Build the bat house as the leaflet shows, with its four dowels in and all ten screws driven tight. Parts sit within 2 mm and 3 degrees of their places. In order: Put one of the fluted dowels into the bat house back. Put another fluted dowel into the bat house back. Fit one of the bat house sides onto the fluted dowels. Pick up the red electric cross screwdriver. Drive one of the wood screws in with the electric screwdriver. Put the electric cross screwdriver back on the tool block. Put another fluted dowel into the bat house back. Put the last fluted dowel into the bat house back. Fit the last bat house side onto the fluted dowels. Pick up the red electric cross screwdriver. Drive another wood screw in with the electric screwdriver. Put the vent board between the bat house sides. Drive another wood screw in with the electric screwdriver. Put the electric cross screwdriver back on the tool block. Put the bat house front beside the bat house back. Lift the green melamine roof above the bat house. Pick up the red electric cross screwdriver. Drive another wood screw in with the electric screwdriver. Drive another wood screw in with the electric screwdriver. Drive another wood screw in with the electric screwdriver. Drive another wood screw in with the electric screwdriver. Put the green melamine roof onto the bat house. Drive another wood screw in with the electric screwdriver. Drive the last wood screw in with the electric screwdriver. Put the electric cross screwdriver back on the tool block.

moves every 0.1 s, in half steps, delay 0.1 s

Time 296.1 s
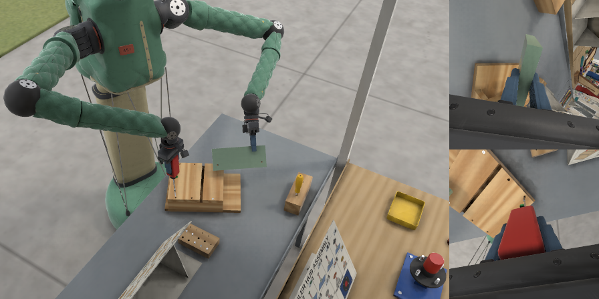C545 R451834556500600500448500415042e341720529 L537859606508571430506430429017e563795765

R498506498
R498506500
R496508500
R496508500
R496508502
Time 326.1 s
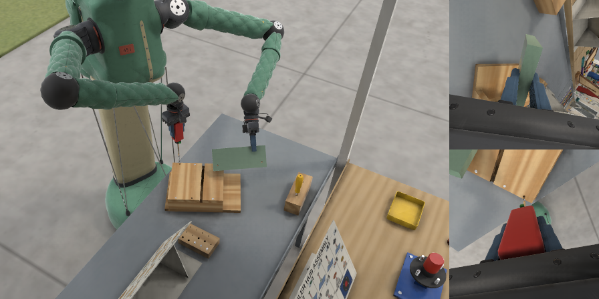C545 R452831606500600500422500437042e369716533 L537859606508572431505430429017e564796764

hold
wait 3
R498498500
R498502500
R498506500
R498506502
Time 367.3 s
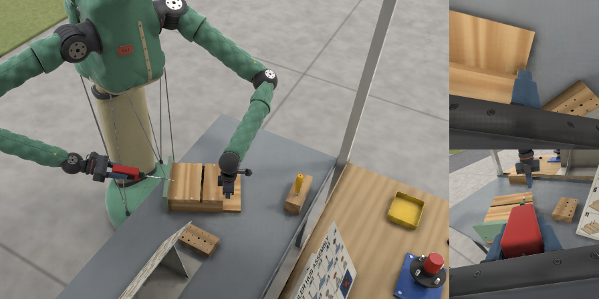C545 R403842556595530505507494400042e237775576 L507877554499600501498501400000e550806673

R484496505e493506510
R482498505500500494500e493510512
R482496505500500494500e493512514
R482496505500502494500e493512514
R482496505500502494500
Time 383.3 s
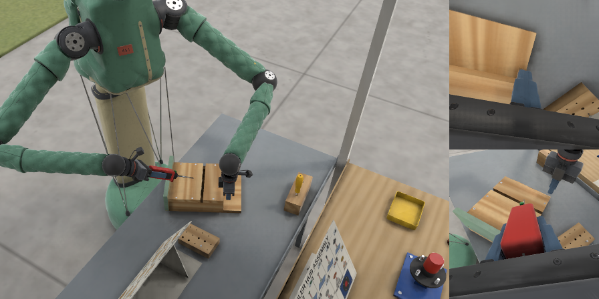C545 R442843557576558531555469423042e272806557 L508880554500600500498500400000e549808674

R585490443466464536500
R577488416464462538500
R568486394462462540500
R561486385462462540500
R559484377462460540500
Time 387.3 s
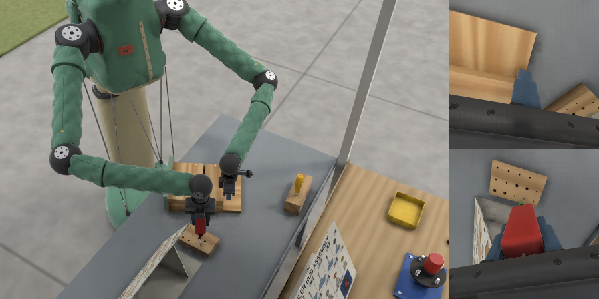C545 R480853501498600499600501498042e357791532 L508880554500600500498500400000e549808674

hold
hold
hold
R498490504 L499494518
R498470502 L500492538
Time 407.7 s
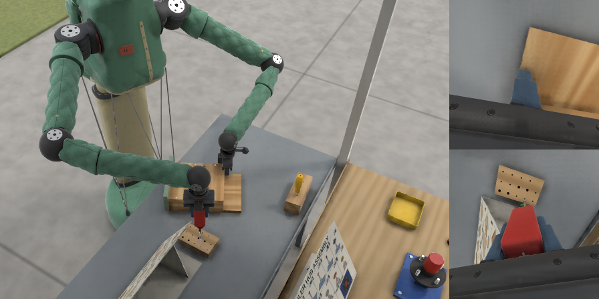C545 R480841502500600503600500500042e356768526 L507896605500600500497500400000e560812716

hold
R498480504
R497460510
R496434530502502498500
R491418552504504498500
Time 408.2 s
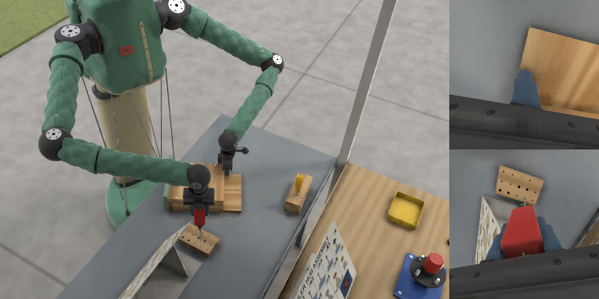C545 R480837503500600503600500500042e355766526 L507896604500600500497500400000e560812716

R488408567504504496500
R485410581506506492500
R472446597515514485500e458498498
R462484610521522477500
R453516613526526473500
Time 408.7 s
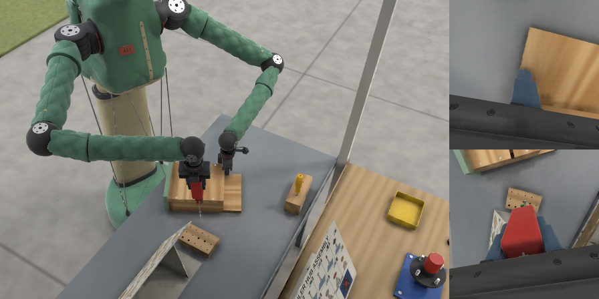C545 R476818521507599508600494494042e345760525 L507896605500600500497500400000e560812716

R451524613528526474500
R451528613530528474500
R451528615530528472500
R451526615528528472500e404554526
R451526613528528472500e408548531
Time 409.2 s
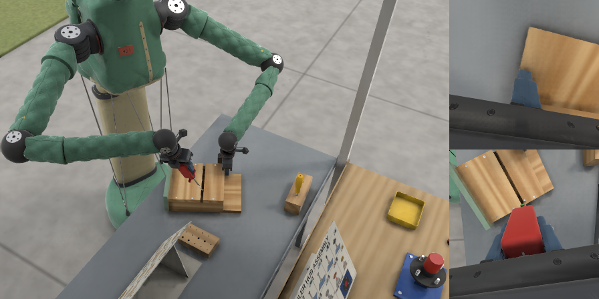C545 R464824549534591526591475467042e319773528 L507896604500600500497500400000e560812716

R451524611528526472500e410548535
R448528609528526472500e408546539
R438528599528528472500
R427530588530528470500
R413532575530528470500
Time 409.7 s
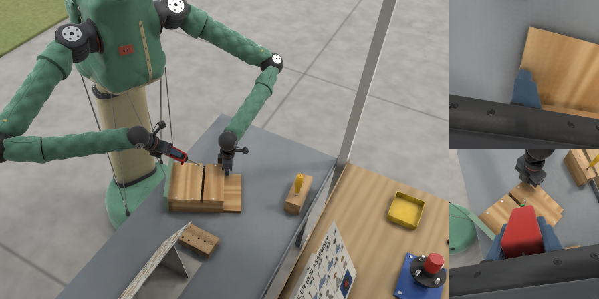C545 R451832576562571533572466439042e293783538 L507896605500600500497500400000e560812716

R404532561528528472500
R395534554528528472500
R403530546526526473500e396476568
R432522532517518481500
R469508518509508490500
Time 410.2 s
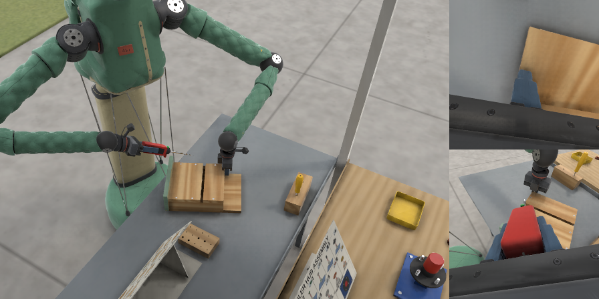C545 R427840591585544530545469416042e260783557 L507896604500600500497500400000e560812716

R491504512504504498500
R493502510504502498500
R491500512504502496500
R489498511502502496500
R489498513502504496500
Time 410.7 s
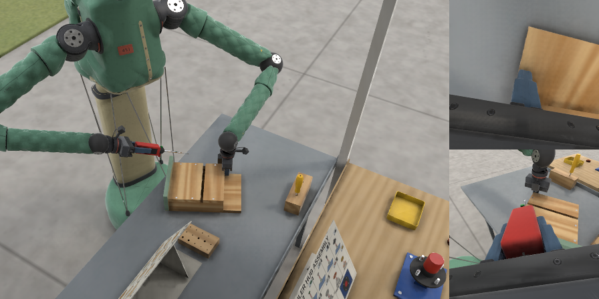C545 R421842593588538528540472413042e254780560 L507896604500600500497500400000e560812715

R489498511502504496500
R491498512502504496500
R491500512502502496500e496512508
R491500512504502496500e491520514
R491500510504504496500e489520515
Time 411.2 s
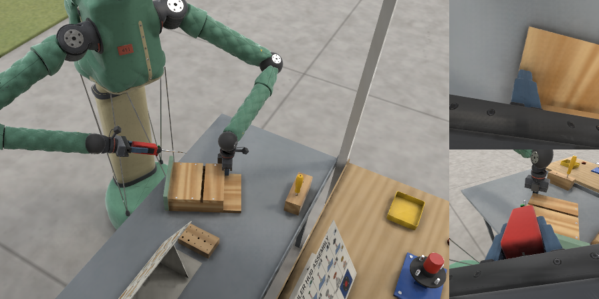C545 R417843594590535526536473411042e251780563 L507896604500600500497500400000e560812715

R489498509502504496500
R489500509502504496500
R489500511502502496500
R491500510502502496500
R489500509502504496500
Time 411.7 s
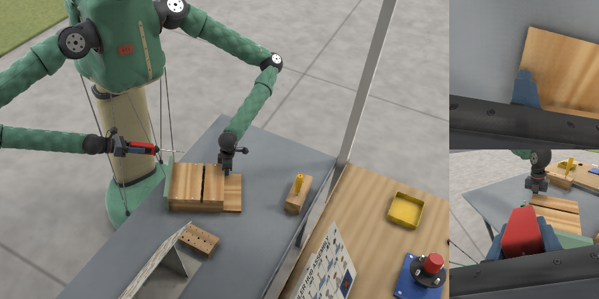C545 R414844596592532524533475409042e246784569 L507896604500600500497500400000e560812716

R489500509504504494500
R487500509504504494500
R486502507504504496500
R485502509504504496500
R487502509502504496500
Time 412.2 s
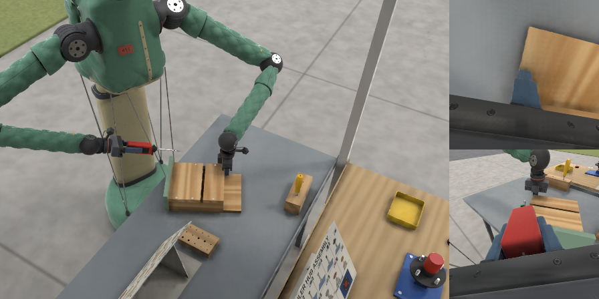C545 R411845597593528522529477407042e241789577 L507896604500600500497500400000e560812716

R486502507502504494500
R486500507502504494500
R485502509504504496500
R485500509504504496500
R488500507504504496500
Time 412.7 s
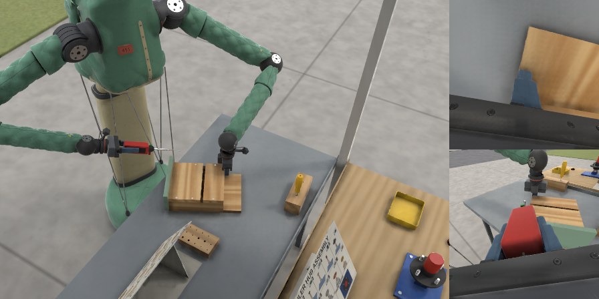C545 R408847599595524520525478406042e235795587 L507896604500600500497500400000e560812715

R485502509502504496500
R485500509502504496500
R485500509504504494500
R486502507
R483502509504504494500e490520537
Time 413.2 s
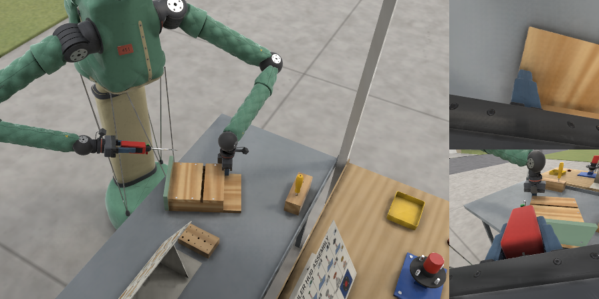C545 R404848600596521517521481404042e231800598 L507896604500600500497500400000e560812715

R477504511506506492500e483526559
R467510514507508490500e477538591
R463510518509510490500e476542609
R463510518509510490500
R463510516509510490500
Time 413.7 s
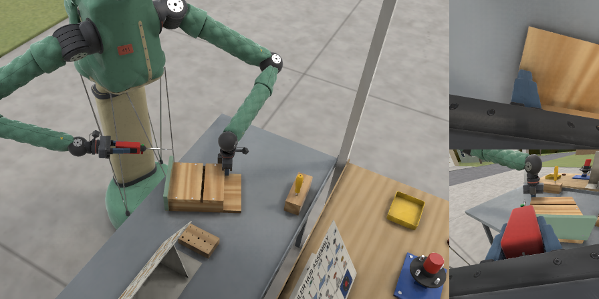C545 R397850602598514513515485402042e224806618 L507896604500600500497500400000e560812715

R453526517511512489500e486524607
R437548522515514485500e490528634
R431572522515516483500e503540652
R439592520513514485500e520554639
R461604516509510488500e536566606
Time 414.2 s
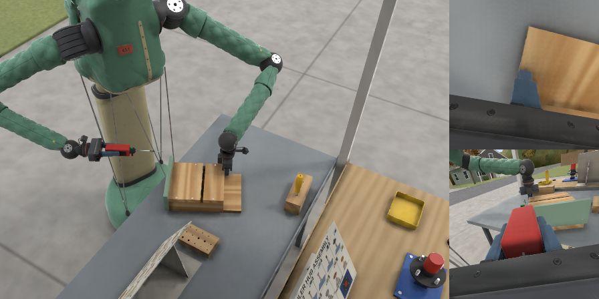C545 R383861607600502503503496400042e220813652 L507896604500600500497500400000e560812715

R484616507504506494500e546578567
R506608502
R528586502500500500500
R540554500
R536524500
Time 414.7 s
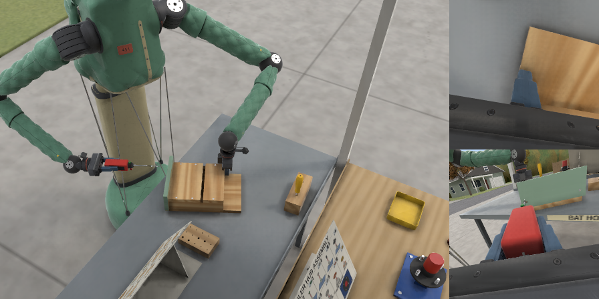C545 R380887608600497498498500400042e231830669 L507896604500600500497500400000e560812715

R524504501500500500500
hold
hold
R500496502
hold
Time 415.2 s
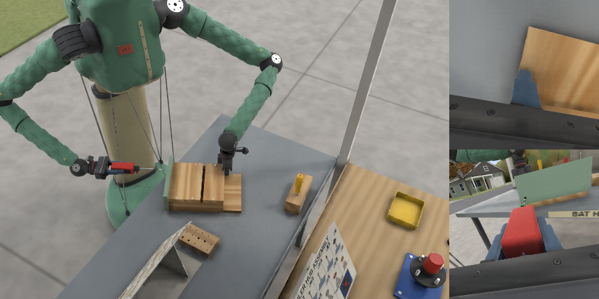C545 R385891608600497498498500400042e234835668 L507896604500600500497500400000e560812715

hold
hold
R502496500
hold
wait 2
R506496502
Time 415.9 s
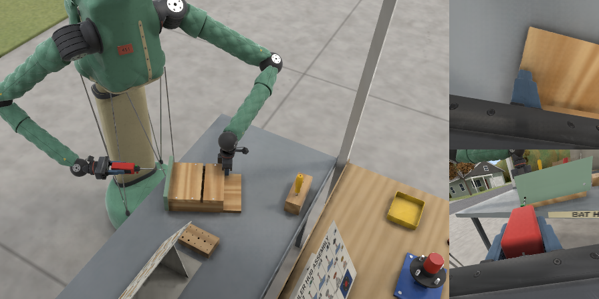C545 R386891608600497498498500400042e235836667 L507896604500600500497500400000e560812715

R512494501
R516494499
R514494499
hold
hold
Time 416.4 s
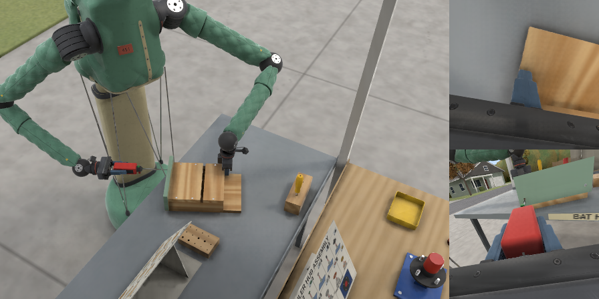C545 R389891607600497497497500400042e236837666 L507896604500600500497500400000e560812715

hold
hold
R502496502
R504498502
R508498502
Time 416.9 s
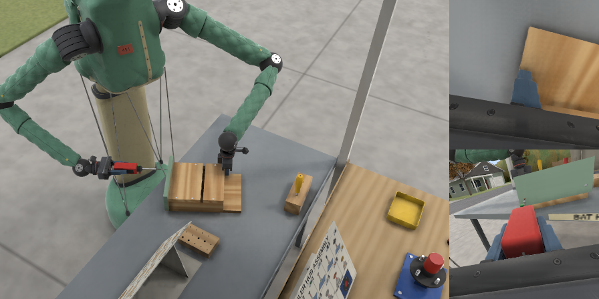C545 R389891608600497498498500400042e236837666 L507896604500600500497500400000e560812715

R512498501
R512496501
R512496501
R512496501
R512496501
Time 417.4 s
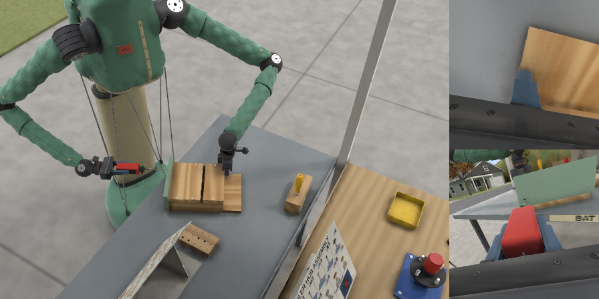C545 R392891607600497497497500400042e238840665 L507896604500600500497500400000e560812715

R510496503
R510496503
R512496501
R512496501
R512496501
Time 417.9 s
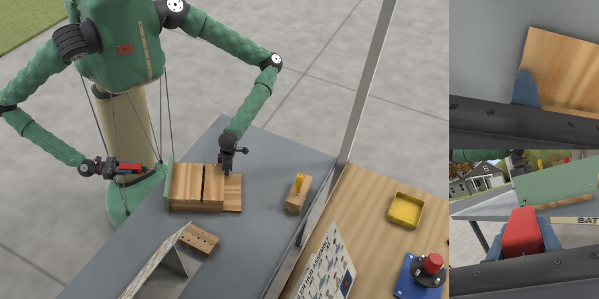C545 R395891607600497498498500400042e239841664 L507896604500600500497500400000e560812715

R512496503
R512496503
R498496502
hold
hold
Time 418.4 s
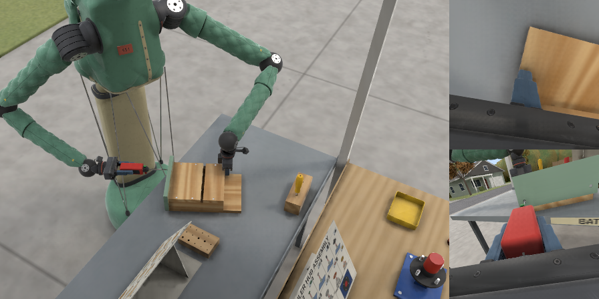C545 R396891607600497498498500400042e240842663 L507896604500600500497500400000e560812715

hold
hold
hold
hold
R502496502
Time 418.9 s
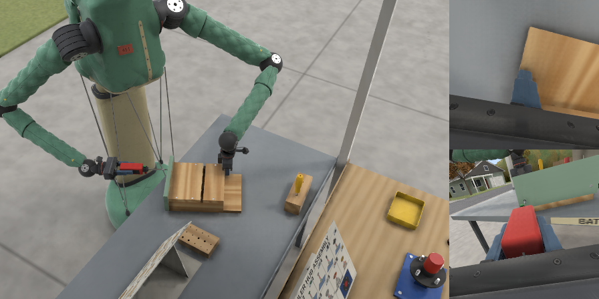C545 R396891607600497498498500400042e239842663 L507896604500600500497500400000e560812715

R506496502
R512496503
R516494501
R520494501
R522494501
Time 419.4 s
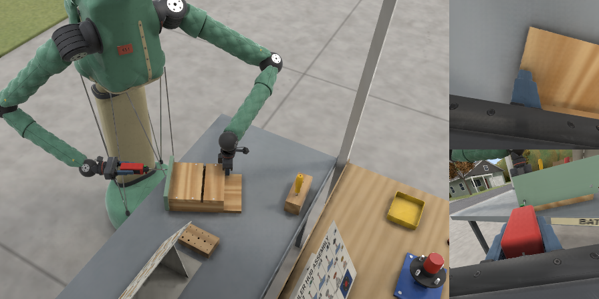C545 R397891607600497498498500400042e240842663 L508896604500600500497500400000e560812715

R522494501
R524494501
R524494501
R524494499
R524494499
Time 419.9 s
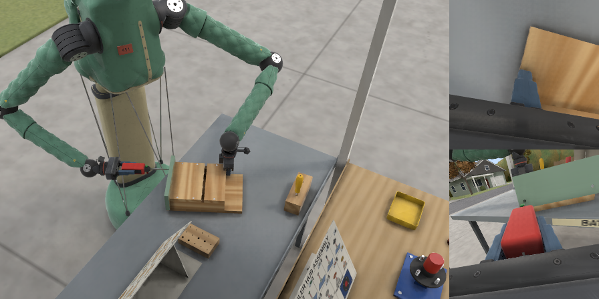C545 R398891608600497499499500400042e240843662 L509896604500600500497500400000e560812716

R526494500
R526494500
R526494500
R526492500
R526492500
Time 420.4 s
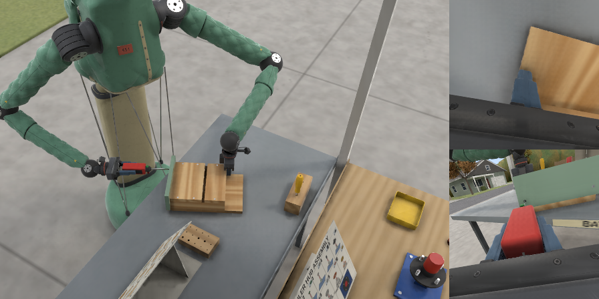C545 R399891607600497499499499400042e241844661 L509896604500600500497500400000e560812716

R526494500
R526494500
R526494500
R528492500
hold
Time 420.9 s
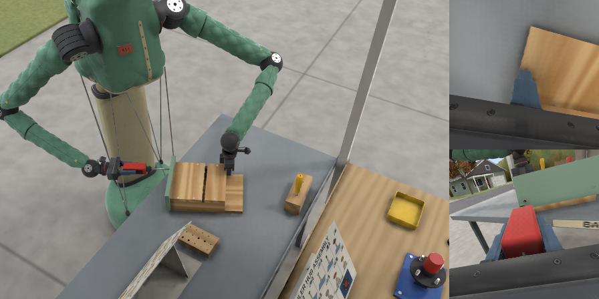C545 R400891607600497499499499400042e241844661 L510896604500600500498500400000e561812716

hold
R526494500
R528494500
R528494500502504498500
hold
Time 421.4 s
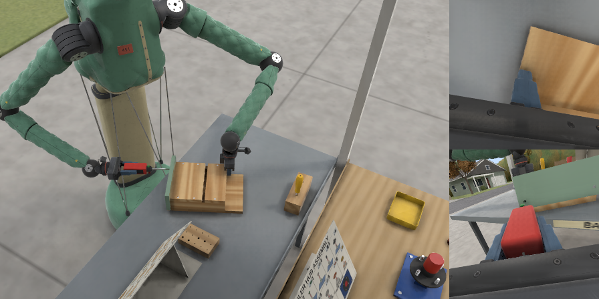C545 R401891608600497499499499400042e242844661 L510896604500600500498500400000e561812716

hold
hold
R526494500
R528494498
hold
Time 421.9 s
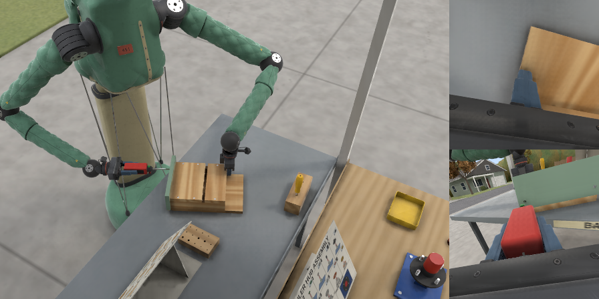C545 R401891608600497499499499400042e242845661 L510896604500600500498500400000e561812716

R528492500
hold
hold
R528494498
hold
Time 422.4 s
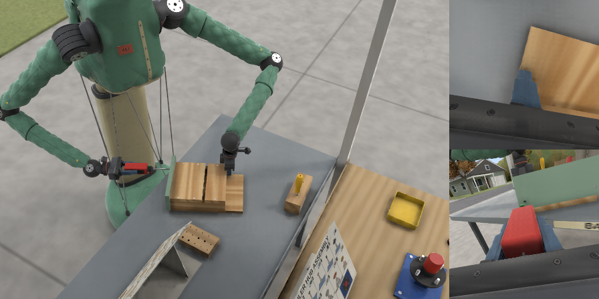C545 R402891608600497499499499400042e242845660 L510896604500600500498500400000e561812716

hold
R528494500
hold
R528492500
hold
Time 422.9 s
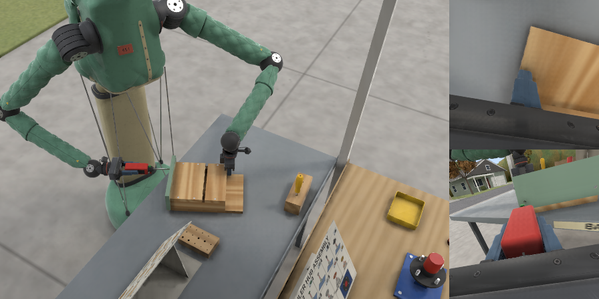C545 R402891607600497499499499400042e243845660 L510896604500600500498500400000e561812716

hold
R528494500
hold
hold
R528494498
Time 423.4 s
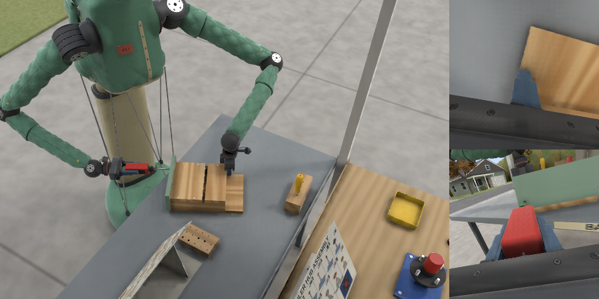C545 R403891607600497499499499400042e243846660 L510896604500600500498500400000e561812716

hold
hold
R526492500
hold
hold
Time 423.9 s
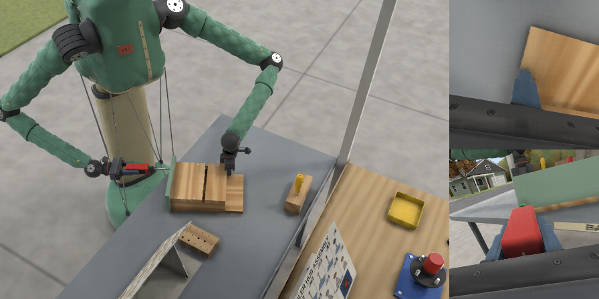C545 R403891607600497499499499400042e243846660 L510896604500600500498500400000e561812716

hold
R526494500
R526494500
R528494500
hold
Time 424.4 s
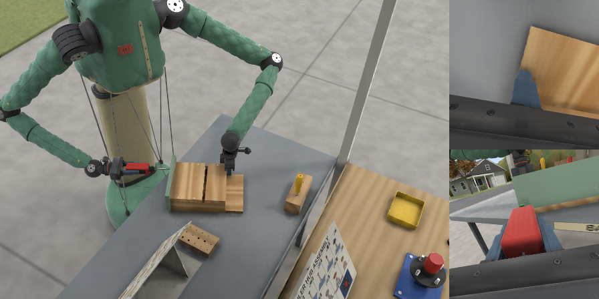C545 R403891607600497499499499400042e243846660 L510896604500600500498500400000e561812716

hold
hold
hold
R526492498
R528492498
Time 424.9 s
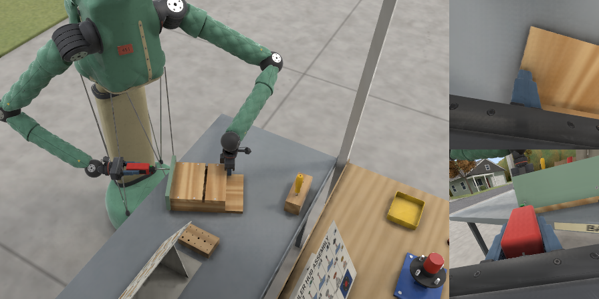C545 R404891607600497499499499400042e243846660 L510896604500600500498500400000e561812716

hold
R526494500
R526494500
R528494500
hold
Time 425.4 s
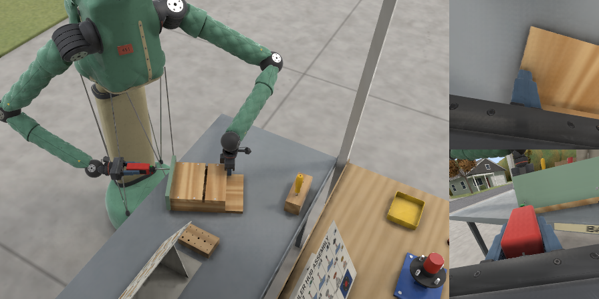C545 R404891607600497499499498400042e244846660 L510896604500600500498500400000e561812716

hold
R512492499
R492492502
R460494506
R433496518 L488498501
R419496549 L502496500
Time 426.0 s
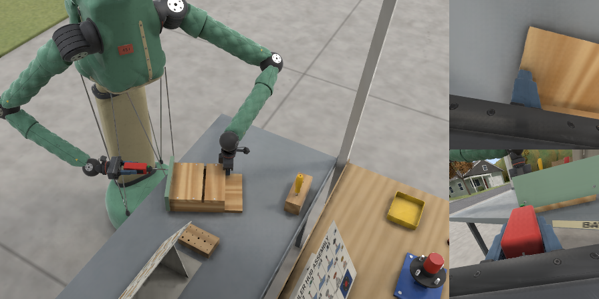C545 R399890608600497497497500400042e242844663 L508896605500600500497500400000e560812716

R421498578e460444572 L512490501
R435498584 L514468501
R448498575 L510444501
R465496556 L506418500
R478496535 L502410502
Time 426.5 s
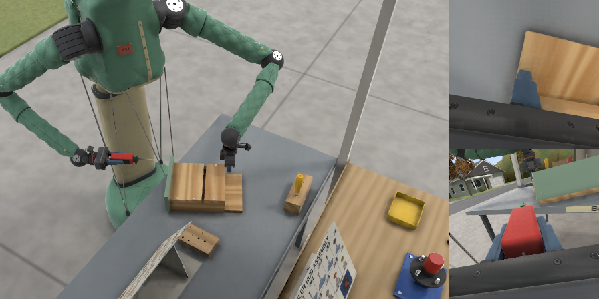C545 R381890625600497497497500400042e232831680 L510888604500600500497500400000e562810716

L500414502
R496498506 L498432500
L500450500
L498470502
L500484504
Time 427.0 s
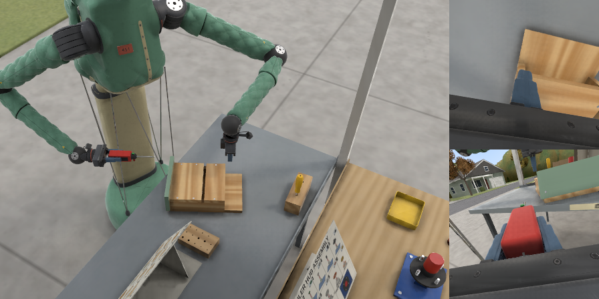C545 R379890628600497497497500400042e231828684 L510871604500600500497500400000e565802717

L500492504
L500496502
hold
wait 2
B500502504
B499507515
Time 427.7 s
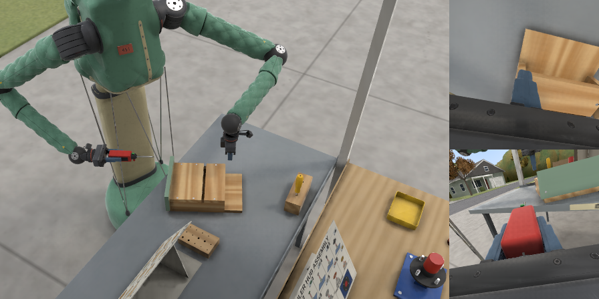C545 R379890628600497497497500400042e231828684 L510870604500600500497500400000e565802717

B498513531
B496520546
B495525559
B494529568
B493532574
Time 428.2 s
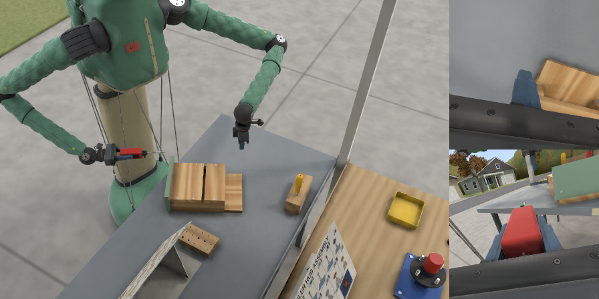C545 R395890634599497510510500400042e241828672 L527870627500600500509500400000e568802746

B493532573
B494529568
B495525558
B496520547
B498513530
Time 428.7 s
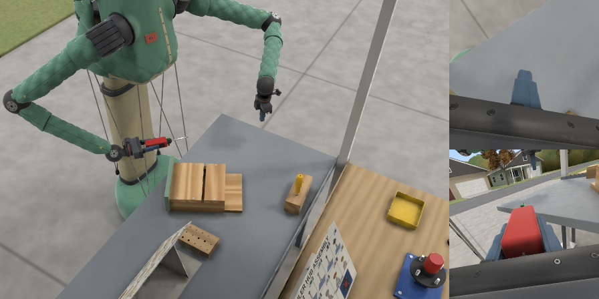C545 R422890652594497533533500406042e263828652 L553870677500600500533500406000e564802801

B499506513
hold
hold
hold
hold
